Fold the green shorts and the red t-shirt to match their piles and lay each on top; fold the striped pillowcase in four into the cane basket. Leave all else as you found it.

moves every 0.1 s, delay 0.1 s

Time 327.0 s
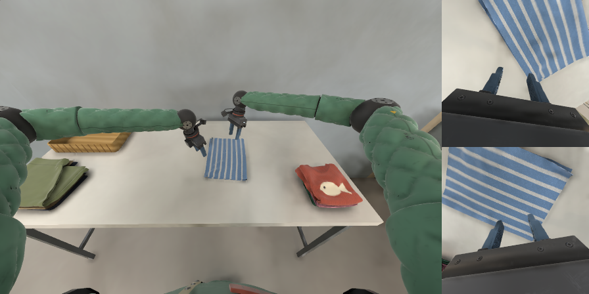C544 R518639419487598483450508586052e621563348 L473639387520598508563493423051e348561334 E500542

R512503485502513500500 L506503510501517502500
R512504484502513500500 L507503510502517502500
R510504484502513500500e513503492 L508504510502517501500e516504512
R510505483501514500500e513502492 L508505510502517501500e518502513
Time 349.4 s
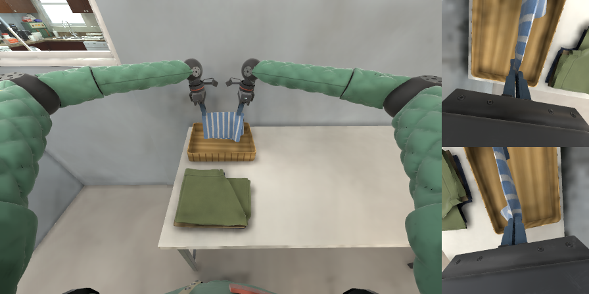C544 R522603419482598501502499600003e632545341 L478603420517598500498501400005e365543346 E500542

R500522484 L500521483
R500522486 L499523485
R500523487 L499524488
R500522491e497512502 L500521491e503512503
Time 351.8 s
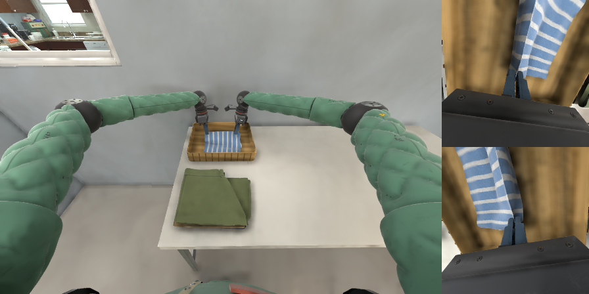C544 R522645434482597484501517599003e616567350 L478645435517597483498483401005e382566354 E500542

R500511510499500499500 L499510510498500500500
R500510509498500500500 L500511510
R500509509 L501509509499500501500
R500508507499500500500 L500507507499500501500
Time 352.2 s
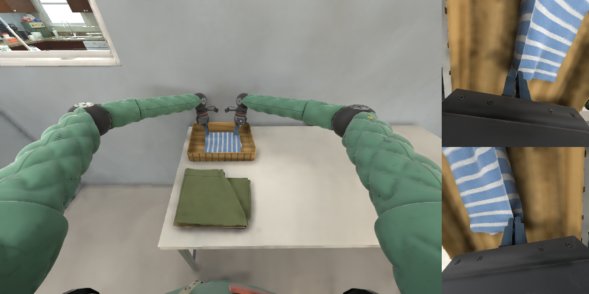C544 R522650439482597481502519598003e611571352 L478650440517597481498481402005e387569356 E500542

R500505504 L500505504499500500500
R500503502 L500503502
L499501501
hold
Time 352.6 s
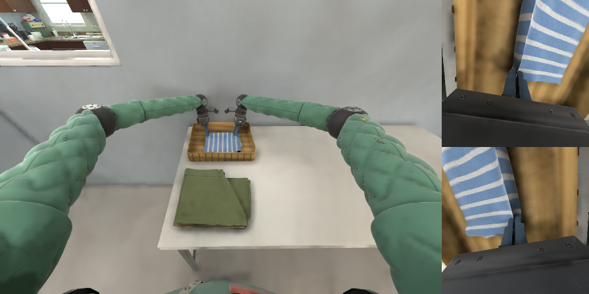C544 R522653442482596480502520598003e608573352 L478653442517596479498479402005e390571357 E500542

hold
R500499499499500500500
hold
hold
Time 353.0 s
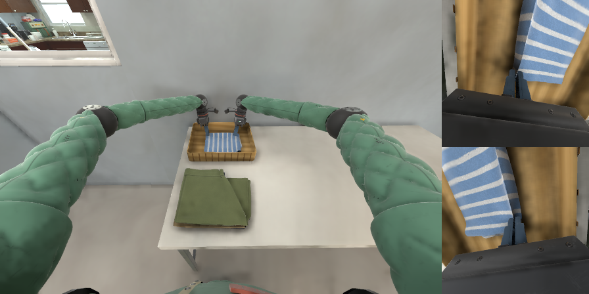C544 R522653442482596480502521598003e608573353 L478653443517596480498480402005e390572357 E500542

R500498499
R500498499500500500510
R500498499500500500505 L500498499
R500498500500500500510 L500498500500500500510
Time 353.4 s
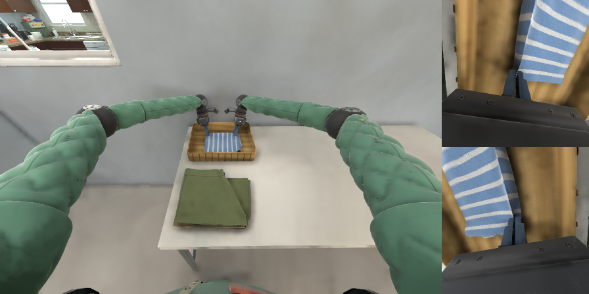C544 R522653442482596480502521598004e607573353 L478653443517596480498480402005e390572357 E500542

R500498501e486503504 L500498501500500500508
R500498502500500500510 L500498502500500500518
R500497504 L500497503
R500497505501500500500 L500497505500500500510
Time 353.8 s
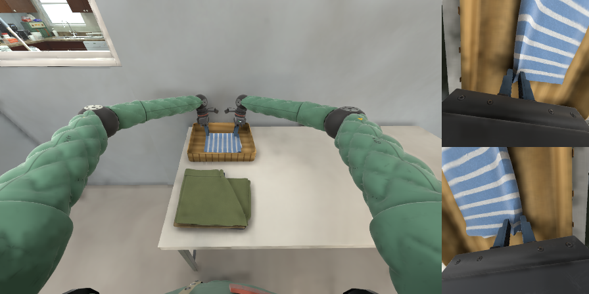C544 R522654443482596479502521598023e606573353 L478654444517596480498480402013e391572357 E500542

R500495507504500500500 L500495508503500500500
R500494509506500500500 L501494509506500500500
R500491509508500500500 L500491509508500500500
R501488507508500500505 L500488507508500500504e506496503
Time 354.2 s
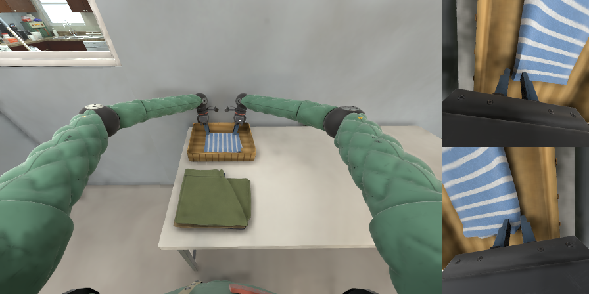C544 R522652446482597485502516599023e606572353 L479652447517597484498485401024e392571357 E500542

R501481504508500500500 L500481504508500500500
R500475500508500499509e501491501 L500474500508500500504
R500468497508500500500e505485500 L500469497507500500500
R500466495506500500506 L499466494506500500506
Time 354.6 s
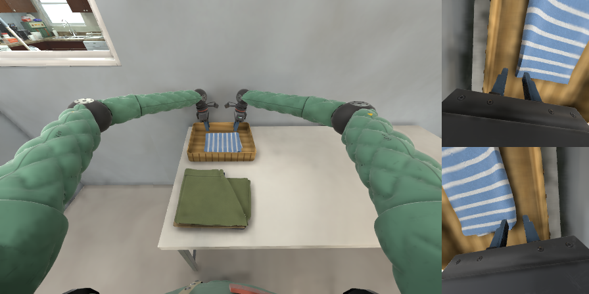C544 R522644448483598496502504600032e610568352 L478644449517598496498496400032e388566356 E500542

R502465492503500500500 L498465491e496487499
R503465488501500500506 L497464488501500500506e496486499
R506463483e508488497 L495463484e494486498
R507464479499500500505e511488495 L493463480500500500504e488490495
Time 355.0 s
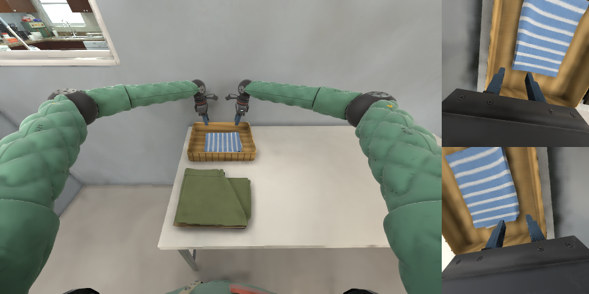C544 R524629445483598501502499600044e617558350 L478629445517599500498500400044e382556355 E500542

R508462479 L492463479
R507469478 L492469479
R506475484500500500500 L494475483e495492497
R504481488 L495482488
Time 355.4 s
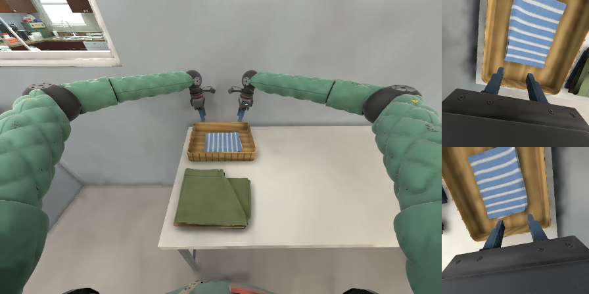C544 R527616436483598501502500600049e625552346 L474616438517599500498501400048e373551351 E500542

R502491493 L498490494
L499496497499500500503
R500498499
L500499498500500500500
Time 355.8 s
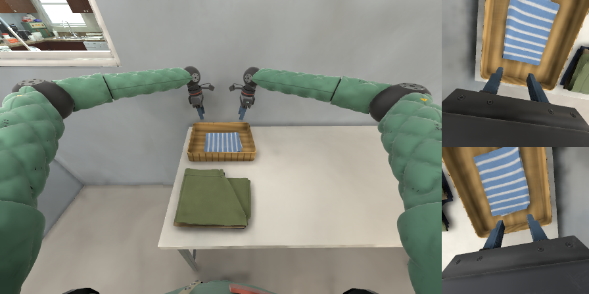C544 R527614434482598501502500600049e627551344 L473613436517599500498500400051e371548349 E500542

L500498498
hold
hold
R500499499
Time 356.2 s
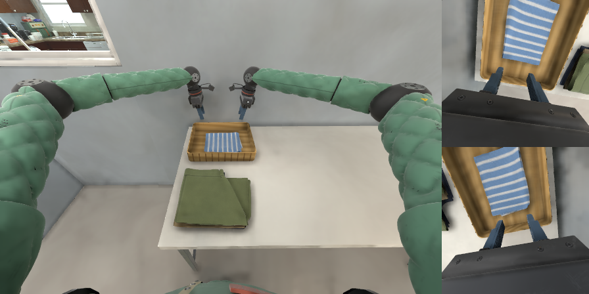C544 R527613434482598500502500600049e627550344 L473613435517599500498500400051e370548349 E500542

hold
hold
hold
R503494492500501500504 L497495492500499500503
R506490484500502500510e506497496 L494491484500499500507
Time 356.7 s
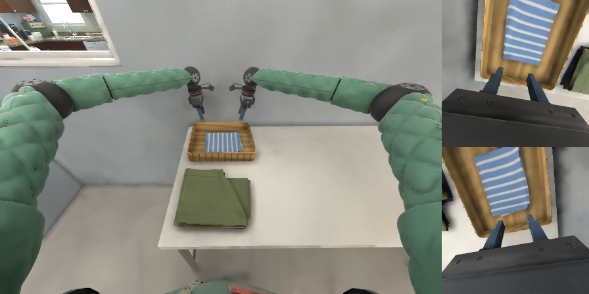C544 R527613434482598500502500600049e627551344 L473613435517599500498500400051e370548349 E500542

R510486475500502500500e512494492 L490485475500498500500
R513483469500502500506 L488482468500497500507e483495489
R515481464500503500500 L485480464500496500500e478493485
R516479461500504500506 L484479462500496500506e478492484
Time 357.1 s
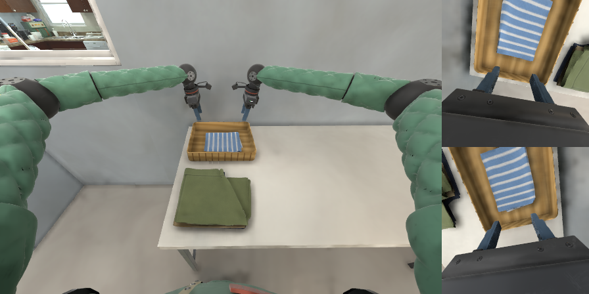C544 R531608425483598501505500600065e635546339 L470608426517599500501500400065e363545344 E500542

R517481461499504500500 L484480461500497500500e478495483
R517480461499504500507 L484479461499497500506e478495482
R517478461499504500500 L484479461499496500500e479495482
R516479460499504500506 L484480461499496500507e479496481
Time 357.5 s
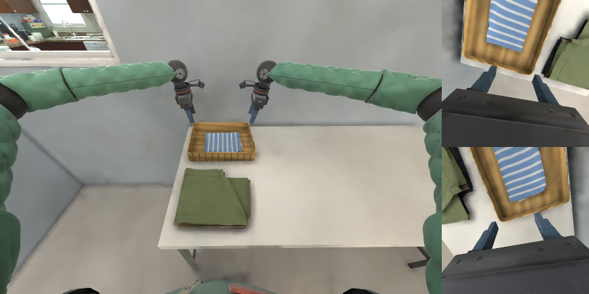C544 R538601410483598502510499599078e647543329 L463600411517599502506501400077e350541335 E500542

R517478460500504500500 L484479461500496500500e478495479
R516480462500503500504 L484480462500497500504e482496481
R515481465499503500500 L485481464499497500500e484495482
R512483470499503500503 L488484470499497500500
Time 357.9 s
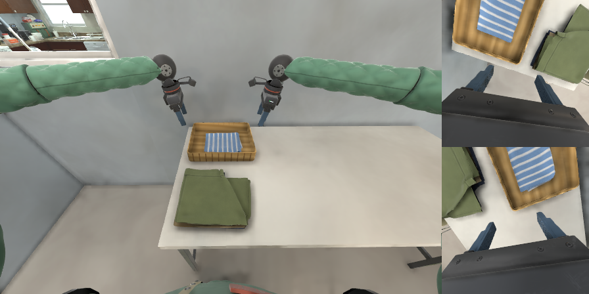C544 R544593394483598504516499599088e657539318 L456592396517598503512501401088e340538325 E500542

R510487477 L491487477
R507491483499501500500 L493491484499499500500
R503495491 L496495491499499500500
L498497497500499500503
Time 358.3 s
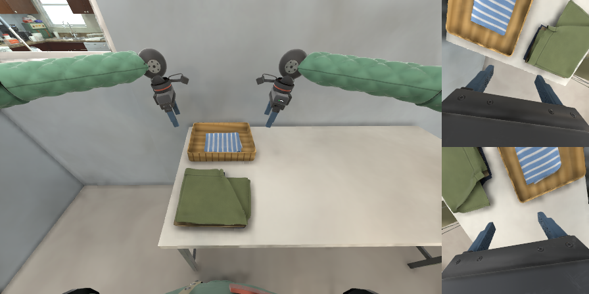C543 R548587384483598504519500598091e663538312 L452587386517598503515500401088e334537319 E500542

hold
hold
hold
hold
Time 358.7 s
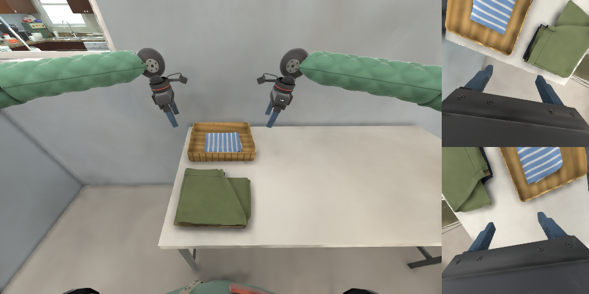C544 R549587384483598503519500598091e663538311 L451587386517598503516500401091e333537318 E500542

L500499498
hold
hold
hold
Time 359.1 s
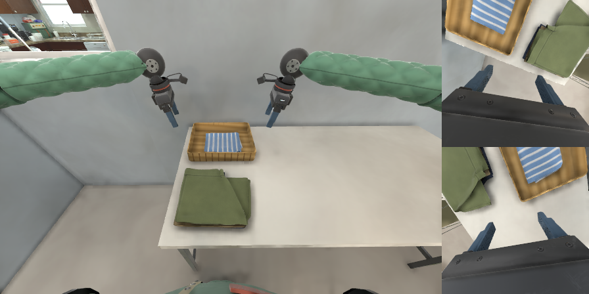C544 R549587384483598503519500598091e663538312 L451587385517598503516500401091e333537318 E500542

hold
hold
hold
hold
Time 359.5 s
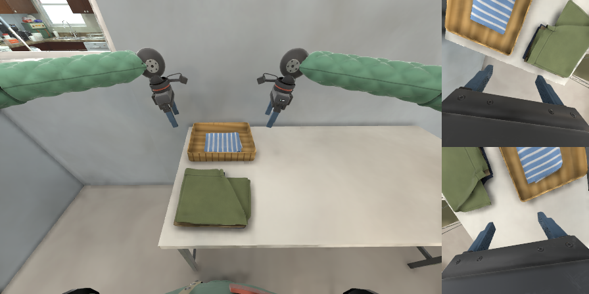C544 R549587384483598503519500598091e663538311 L451587385517598503516500401091e333537318 E500542

hold
hold
hold
hold
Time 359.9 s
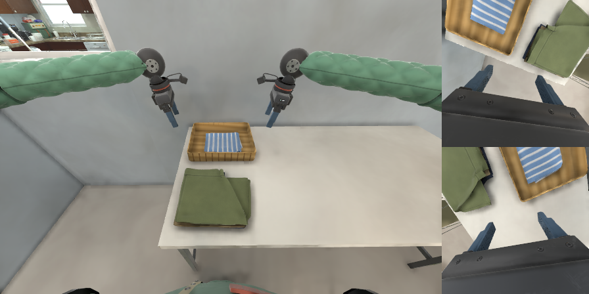C544 R549587384483598503519500598091e663538311 L451587385517598503516500401091e333537318 E500542

done
